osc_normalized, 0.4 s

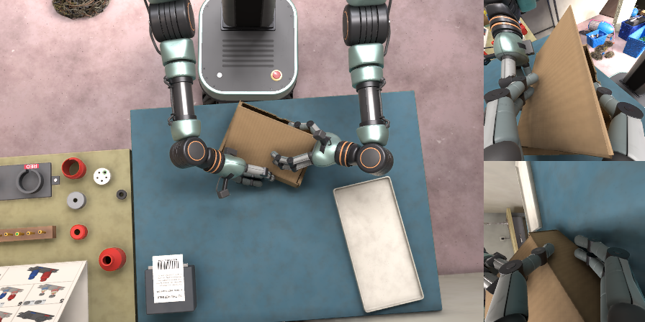R 654 35 908, 19 78 -59, 1 -60 -80, 30, tips 0 -24 145, 12 23 146, -12 23 146. L 566 89 966, -27 -82 -50, -88 43 -22, 83, tips 0 49 146, 12 -47 147, -12 -55 147. Base. Camera 799 -20 2161, -15 0 -99, 0 100 0

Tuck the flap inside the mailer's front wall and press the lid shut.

[0.000, 0.000, 0.000, 0.000, 0.000, 0.000, 0.42, 0.000, -0.025, 0.001, 0.000, 0.015, -0.001, 0.000, 0.016, -0.001, 0.010, 0.022, -0.021, 0.030, 0.088, 0.048, -0.44, 0.000, 0.026, -0.002, 0.000, -0.011, 0.001, 0.000, -0.024, 0.001, 0.000, 0.000, 0.000]
